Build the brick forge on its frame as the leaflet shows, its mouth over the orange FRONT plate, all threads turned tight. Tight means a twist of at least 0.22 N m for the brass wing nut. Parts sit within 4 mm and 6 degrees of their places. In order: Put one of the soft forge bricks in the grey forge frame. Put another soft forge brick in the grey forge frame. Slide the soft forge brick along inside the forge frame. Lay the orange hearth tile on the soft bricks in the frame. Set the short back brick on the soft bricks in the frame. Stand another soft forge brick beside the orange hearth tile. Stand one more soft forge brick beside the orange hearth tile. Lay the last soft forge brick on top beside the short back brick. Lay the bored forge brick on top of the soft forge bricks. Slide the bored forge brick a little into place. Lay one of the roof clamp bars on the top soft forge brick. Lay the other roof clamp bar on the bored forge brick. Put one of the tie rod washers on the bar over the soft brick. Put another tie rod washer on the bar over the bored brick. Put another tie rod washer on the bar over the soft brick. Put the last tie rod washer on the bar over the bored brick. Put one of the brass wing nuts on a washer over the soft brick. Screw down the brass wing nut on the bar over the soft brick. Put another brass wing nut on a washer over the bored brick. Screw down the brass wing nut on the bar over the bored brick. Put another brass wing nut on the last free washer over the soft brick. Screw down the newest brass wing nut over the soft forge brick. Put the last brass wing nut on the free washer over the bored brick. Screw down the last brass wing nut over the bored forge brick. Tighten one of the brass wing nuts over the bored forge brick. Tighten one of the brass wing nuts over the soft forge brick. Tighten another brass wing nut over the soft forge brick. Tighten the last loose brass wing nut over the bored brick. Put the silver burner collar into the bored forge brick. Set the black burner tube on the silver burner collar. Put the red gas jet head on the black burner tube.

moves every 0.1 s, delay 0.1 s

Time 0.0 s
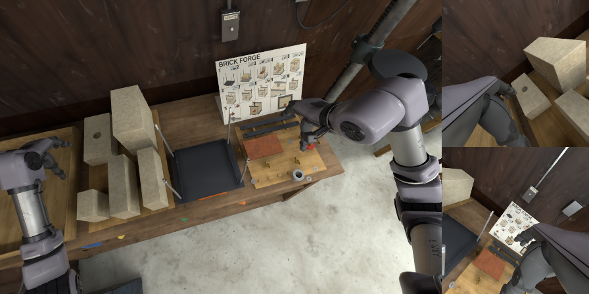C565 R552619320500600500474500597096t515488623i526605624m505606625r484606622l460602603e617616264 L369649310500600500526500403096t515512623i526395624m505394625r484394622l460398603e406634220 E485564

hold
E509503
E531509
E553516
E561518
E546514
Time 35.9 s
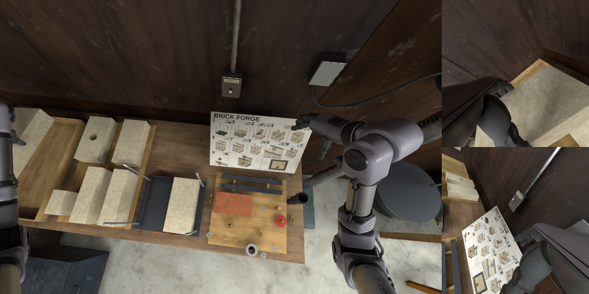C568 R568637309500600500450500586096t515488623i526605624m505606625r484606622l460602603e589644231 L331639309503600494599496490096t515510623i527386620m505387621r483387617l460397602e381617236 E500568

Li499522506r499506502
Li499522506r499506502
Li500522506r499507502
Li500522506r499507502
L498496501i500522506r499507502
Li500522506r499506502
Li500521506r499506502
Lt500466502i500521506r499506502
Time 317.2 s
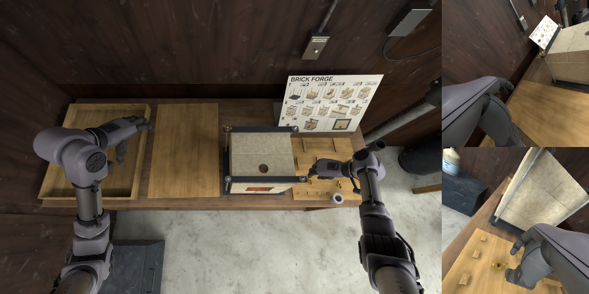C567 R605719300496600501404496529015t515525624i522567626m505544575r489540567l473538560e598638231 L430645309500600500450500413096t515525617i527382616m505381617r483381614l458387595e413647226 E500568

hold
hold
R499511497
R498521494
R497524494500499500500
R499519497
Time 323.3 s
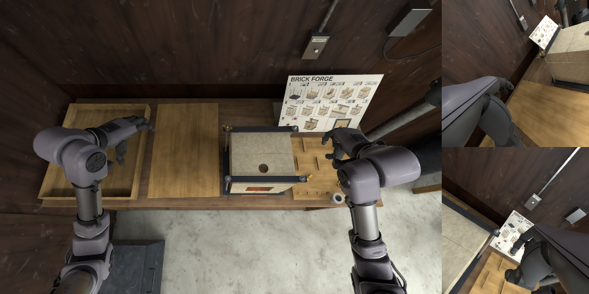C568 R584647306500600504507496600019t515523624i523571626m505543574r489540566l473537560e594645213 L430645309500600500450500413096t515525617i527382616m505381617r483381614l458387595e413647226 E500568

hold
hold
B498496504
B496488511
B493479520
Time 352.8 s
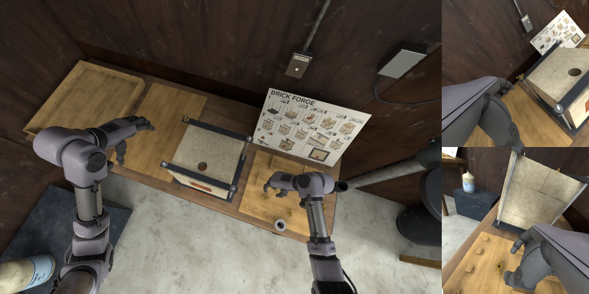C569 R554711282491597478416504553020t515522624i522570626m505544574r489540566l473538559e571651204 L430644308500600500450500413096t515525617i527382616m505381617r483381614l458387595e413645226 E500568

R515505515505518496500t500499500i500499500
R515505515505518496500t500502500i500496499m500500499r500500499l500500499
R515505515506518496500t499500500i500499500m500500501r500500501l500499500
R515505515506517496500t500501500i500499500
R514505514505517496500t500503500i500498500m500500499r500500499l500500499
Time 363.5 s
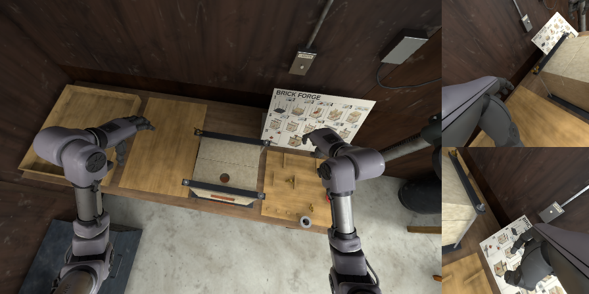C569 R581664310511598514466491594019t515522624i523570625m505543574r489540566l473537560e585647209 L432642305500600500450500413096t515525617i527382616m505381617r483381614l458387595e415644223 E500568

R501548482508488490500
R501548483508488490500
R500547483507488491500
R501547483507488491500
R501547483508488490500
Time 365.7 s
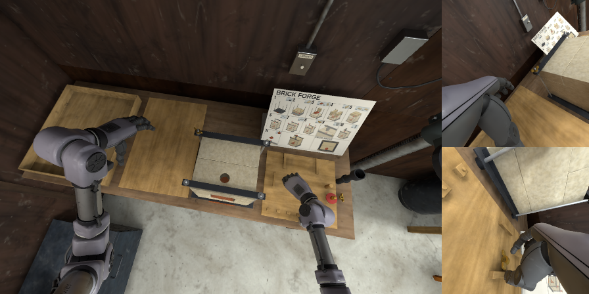C569 R583723294530579553421489560019t515522624i523570625m505543574r489540566l473537560e578647184 L432642306500600500450500413096t515525617i527382616m505381617r483381614l458387595e416644223 E500568

R494501503
R493500503
R493500503
R493500503
R494500503
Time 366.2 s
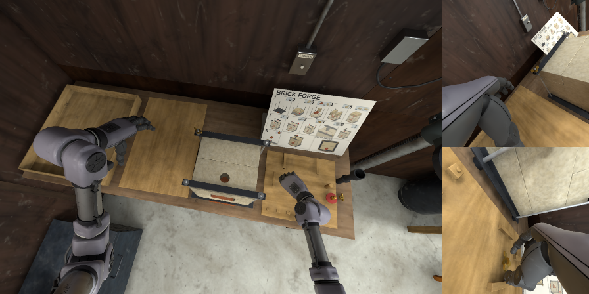C569 R580724295530579553421489560019t515522624i523570625m505543574r489540566l473537560e574648186 L432642305500600500450500413096t515525617i527382616m505381617r483381614l458387595e416644223 E500568

R497501502
R500502500
hold
hold
hold
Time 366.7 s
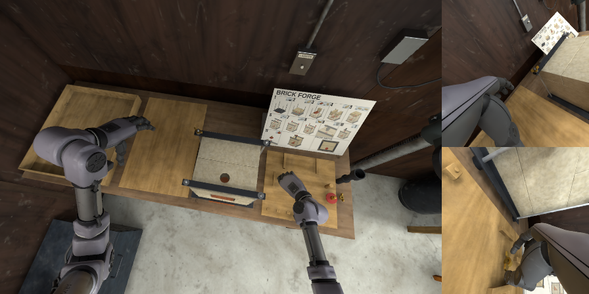C569 R579724296530579553421489560019t515522624i523570625m505543574r489540566l473537560e573649187 L432642305500600500450500413096t515525617i527382616m505381617r483381614l458387595e416644223 E500568

R501500500500501500500t500502500
R501501499500502500500t501505499i500497499m500500498r500500499l500500499
R500501499500502500500t500502500i500499500m500501500r500500501l500501500
R500501499500502500500t500503500i500498500r500500499
R501501499501502501500t500502500i500499500m500500499r500500498l500500499
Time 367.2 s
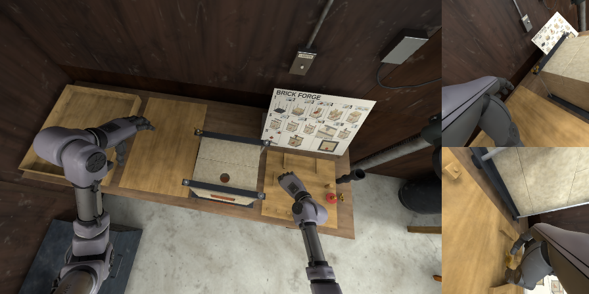C569 R579724295531579553423489562016t515525624i522569625m505544574r489540566l473538559e572649186 L432642305500600500450500413096t515525617i527382616m505381617r483381614l458387595e415644223 E500568

R501501498501502501500t500499500i500500501m500500501r500499500l500499500
R501501498500502500500t500499500r500500501
R501501499500502500500m500500501l500500501
R501501499500502500500
R501500499500502501500i500499499
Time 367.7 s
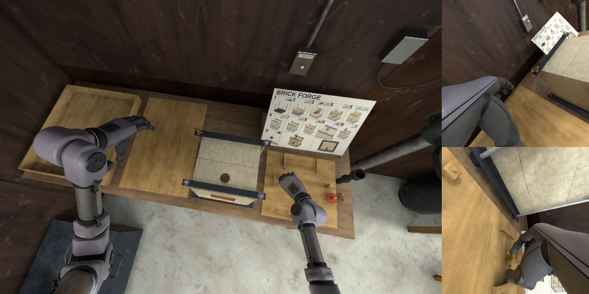C569 R580725295533579552425488565016t515525624i522569626m505544575r489540566l473537559e572649186 L432642305500600500450500413096t515525617i527382616m505381617r483381614l458387595e416644223 E500568

hold
R501500500
Rt500502500i500498500
Rt500505500i500496500
hold
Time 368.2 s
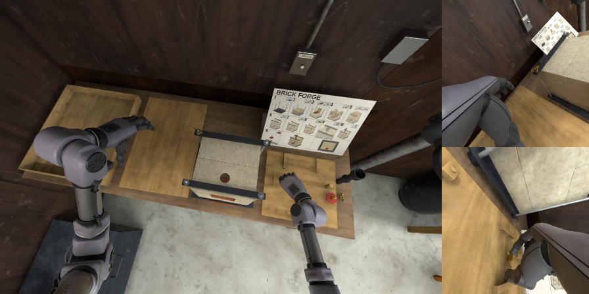C569 R580725294533579552426487566014t515526624i522567625m505544574r489540566l473537560e571649185 L432642305500600500450500413096t515525617i527382616m505381617r483381614l458387595e415644223 E500568

Rt500504500i500496500
Rt501502499i500497499
Rt501503499i500497499m500500497r500500498l500500498
Rt501504499i500495499r500500497
Rm500500497l500500497
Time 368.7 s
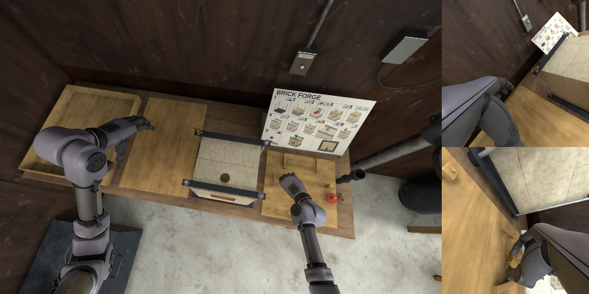C569 R580725294533579552426487566011t515528624i522565625m505544573r489540565l473538559e571649185 L432642305500600500450500413096t515525617i527382616m505381617r483381614l458387595e415644223 E500568

Rm500500498r500501498
hold
hold
R500496500496500502500
R500492500491500504500
R501491499487500507500
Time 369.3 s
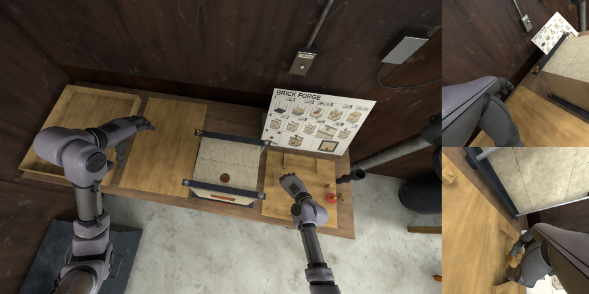C569 R580724294531582548426489567010t515529624i522564626m505544570r489541562l473537556e572649185 L432642305500600500450500413096t515525617i527382616m505381617r483381614l458387595e416644223 E500568

R500494496485500508500
R500496493484500508500t500502500m500500499r500500499l500501499
R499497491484500509500t499498501i500501501m500500504r500499504l500500503
R499498492487500507500t500501501i500498501
Rt500503500i500497500
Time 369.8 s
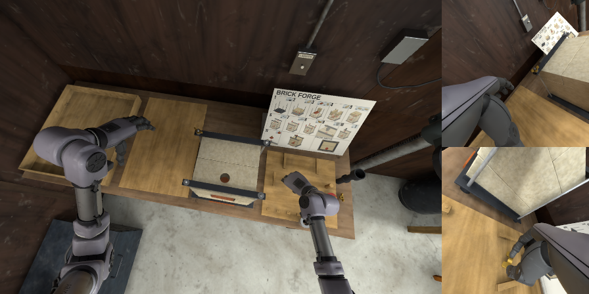C569 R579722290518596523427497569006t515531624i522561625m505544572r489540564l473538558e577648189 L432642305500600500450500413096t515525617i527382616m505381617r483381614l458387595e415644223 E500568

R499499500498500501500t500505500i500494500r500500501
Rt500505500i500494500
Rt500504500
Rt500504500i500494500
R500499500501501499500t499498500i500504500
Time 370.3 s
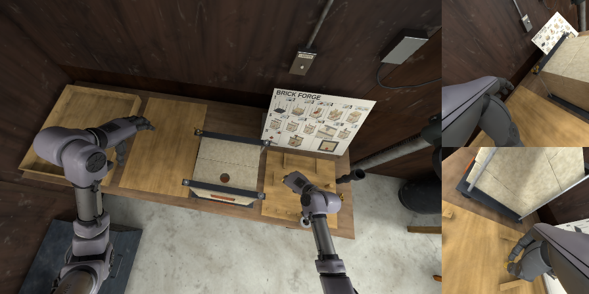C569 R579721289516597519427498569000t515537624i521554626m505544574r489540566l473538559e579648190 L432642305500600500450500413096t515525617i527382616m505381617r483381614l458387595e415644223 E500568

R500494501503503497500t500493500i501508499
R500489502506506494500t500490500i501513500
R501485504508509491500t500489500i501513500
R501483504509510490500t500488500i501512500
R501481504510510490500t500489500i501510500
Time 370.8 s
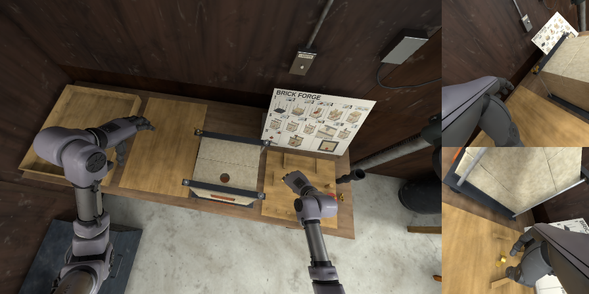C569 R580716291528592526435498576013t515527624i522567626m505544574r489540566l473538559e573648186 L432642305500600500450500413096t515525617i527382616m505381617r483381614l458387595e415644223 E500568

R501483503509509490500
R501487503507508491500
R500491502505506494500
R500496501503502497500
hold
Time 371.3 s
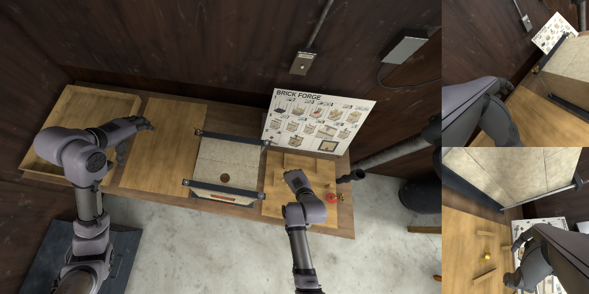C569 R581708292545583533446496584026t515518624i523575626m505544574r489540566l473538559e562649181 L432642305500600500450500413096t515525617i527382616m505381617r483381614l458387595e416644223 E500568

R500500500
hold
B499499502
B492493512
R500500500 B481483528
B471473545
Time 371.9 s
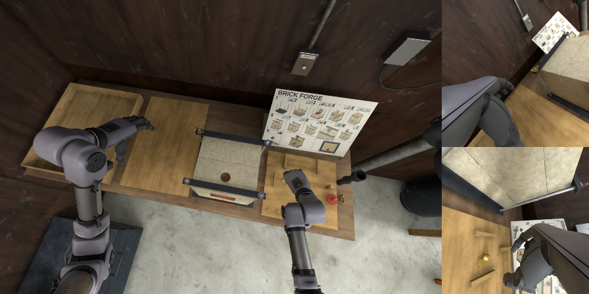C569 R580708293545583534445496583026t515518624i523575626m505544574r489540566l473538559e561649180 L432642304500600500451500413096t515525617i527382616m505381617r483381614l458387595e416644222 E500568

B464466557
B460461564
B460461564
B462464560
B469471549
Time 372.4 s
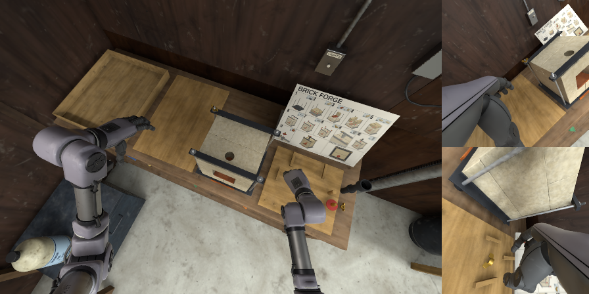C568 R580710297545583534444497583026t515518624i523575626m505544574r489540566l473538559e560650186 L431644307500600500452500412096t515525617i527382616m505381617r483381614l458387595e414646228 E500568

B478479535
B489489519
hold
hold
hold
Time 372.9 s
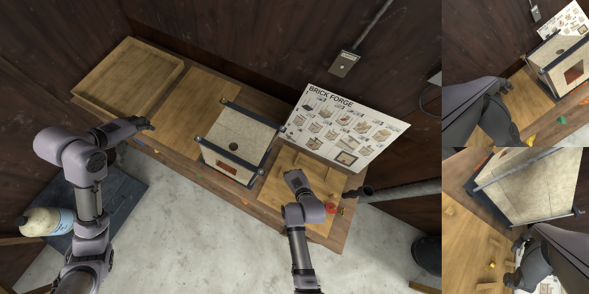C569 R579708296545583533446496584026t515518624i523575626m505544574r489540566l473538559e559649184 L431642309500600501450500413096t515525617i527382616m505381617r483381614l458387595e414644226 E500568

hold
hold
R501500501503503497500
R502501503505506494500
R501501503506507493500
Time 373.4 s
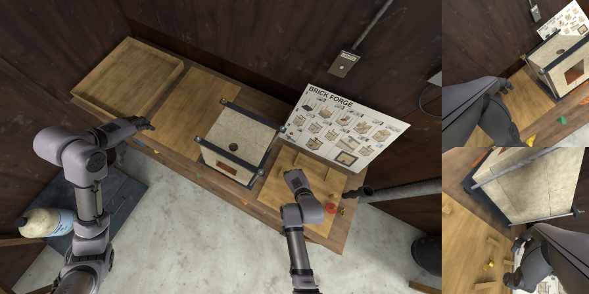C568 R582709295549581533449495586026t515518624i523575626m505544574r489540566l473538559e559649183 L433643309500600500450500414096t515525617i527382616m505381617r483381614l458387595e415645226 E500568

R502500504507507493500
R502500504507507493500
R500501504507506493500
R499502503507506493500
R500505503506505494500
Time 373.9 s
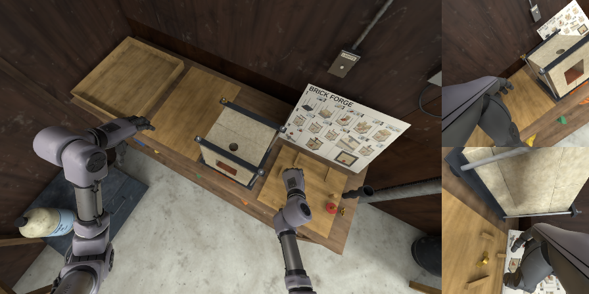C568 R583709297563569535460491591026t515518624i523575626m505544574r489540566l473538559e557650184 L433643309500600500450500414096t515525617i527382616m505381617r483381614l458387595e415645226 E500568

R501517504506505495500
R502529504506505495500
R501531502504502497500
R500526501
R500517500
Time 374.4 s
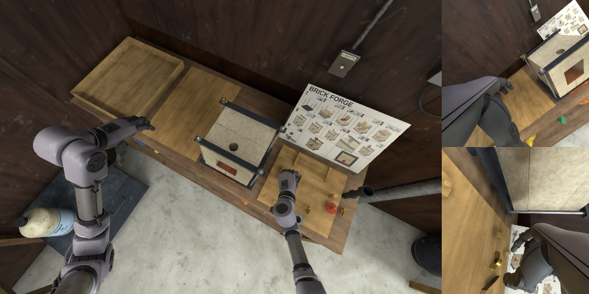C568 R583720298572560535466486593026t515518624i523575626m505544574r489540566l473538559e563651191 L433643309500600500450500414096t515525617i527382616m505381617r483381614l458387595e415645226 E500568

R500509500
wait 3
R500500500
hold
hold
R501503500500502500500
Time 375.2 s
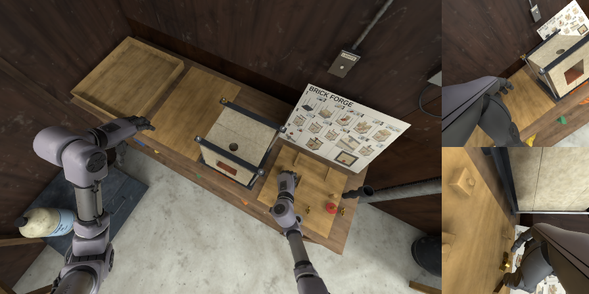C568 R583724298571560536465486593026t515518624i523575626m505544574r489540566l473538559e564651193 L433643309500600500450500414096t515525617i527382616m505381617r483381614l458387595e415645226 E500568

R501506501500503500500
R500507501500502500500
R500505500
R500503499
hold
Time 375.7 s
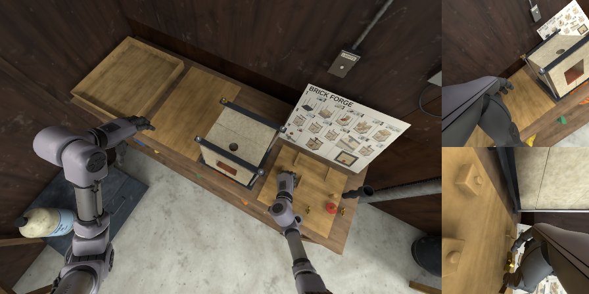C568 R584726298572560534468486594026t515518624i523575626m505544574r489540566l473538559e564652196 L433643309500600500450500414096t515525617i527382616m505381617r483381614l458387595e415645226 E500568

hold
R501501500
R501503500
hold
hold
Rt501503500i500498500
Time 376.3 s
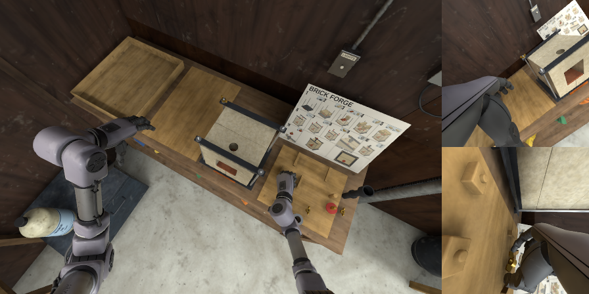C568 R584727299573560534468486594026t514518624i523575626m505544574r489540566l473538559e564652196 L433643309500600500450500414096t515525617i527382616m505381617r483381614l458387595e415645226 E500568

Rt501506500i499494500
hold
Rt501505500i499494500
Rt501501500i500497499
Rt501503499i499495498m500500498r500500498l500500499
Rt501505499i499494498m500500497r500500497l500500498
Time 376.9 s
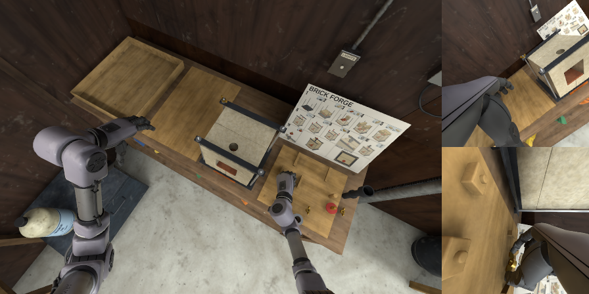C568 R584727299572560534468486594020t514522625i523571626m505544574r489540566l473538559e564652196 L433643309500600500450500414096t515525617i527382616m505381617r483381614l458387595e415645226 E500568

Rm500500497
Ri500495500m500500497r500500497l500500498
hold
hold
Rt501504499i500496499l500501499
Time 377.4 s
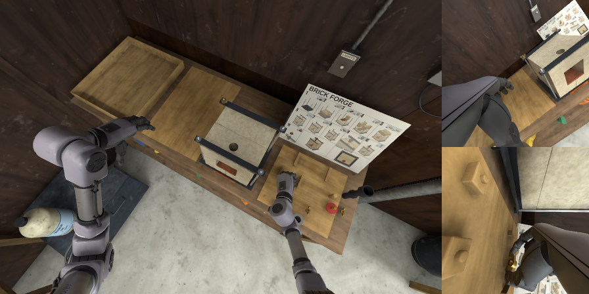C568 R584727299572560534468486594020t514522624i523570626m505544570r489540562l473538557e564652196 L433643309500600500450500414096t515525617i527382616m505381617r483381614l458387595e415645226 E500568

Rt500501500i500499500l500501500
Rt500499500i500501500m500500501r500500501l500500501
hold
Rt500499500i500502500
Rt500499500
Rt500498500i500504500
Rt500498500
Ri500504500
Rt500498500
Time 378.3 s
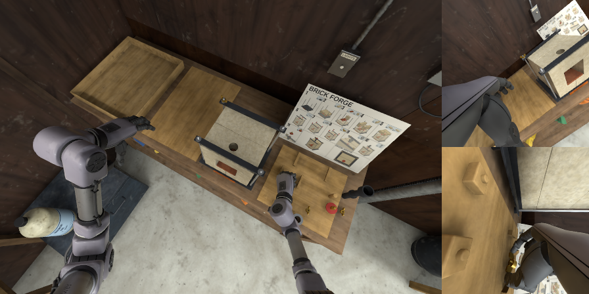C568 R584727298572560534468486594024t513519624i523573626m505544570r489540563l473538557e564652196 L433643309500600500450500414096t515525617i527382616m505381617r483381614l458387595e415645226 E500568

Rt501498500i500502500
R500500500500499500500
hold
R501500500500499500500i500499500
R501500500500498500500
hold
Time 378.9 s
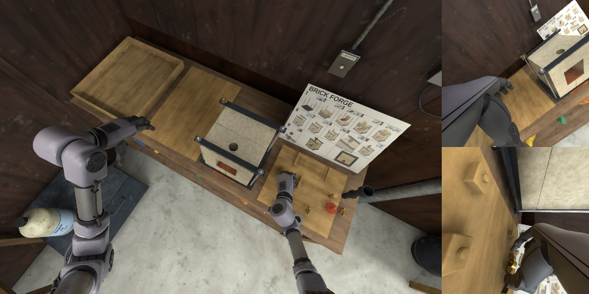C568 R584727299572560534467486593027t513518624i523575626m505544571r489540563l473538557e565652196 L433643309500600500450500414096t515525617i527382616m505381617r483381614l458387595e415645226 E500568

R501500500501499501500
R500500500501498501500
hold
hold
Rt502500500
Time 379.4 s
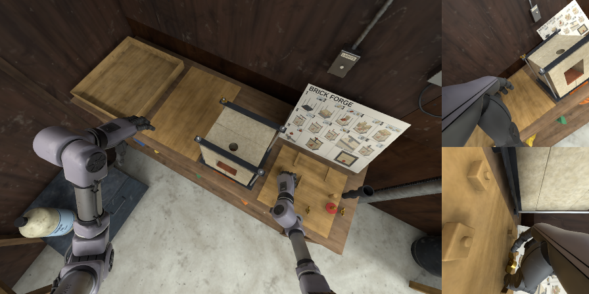C568 R584727299571560537464485592027t513517624i523574626m505544571r489540563l473538557e566651195 L433643309500600500450500414096t515525617i527382616m505381617r483381614l458387595e415645226 E500568

Rt502503500i500496500m500500504r500500504l500500502
Rt502505500i500495500
Ri500495500r500500503
Rt501505500i499495500m500500501
Rt501500500i500499500
Rt502503500i500496499m500500498r500500498l500500499
